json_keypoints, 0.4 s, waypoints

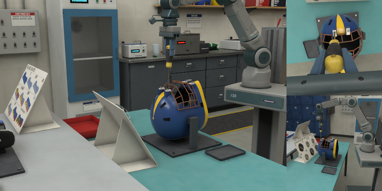R 593 -159 1196, 0 -1 -100, -29 -96 1, 31. Base. Camera 1719 821 1331, -68 -70 -22, -71 70 -1
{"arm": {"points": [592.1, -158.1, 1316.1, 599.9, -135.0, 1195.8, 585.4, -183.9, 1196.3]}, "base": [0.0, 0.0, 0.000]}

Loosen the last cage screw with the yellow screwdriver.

{"arm": {"points": [592.3, -163.0, 1312.1, 581.0, -147.3, 1191.9, 604.7, -181.3, 1192.3]}}
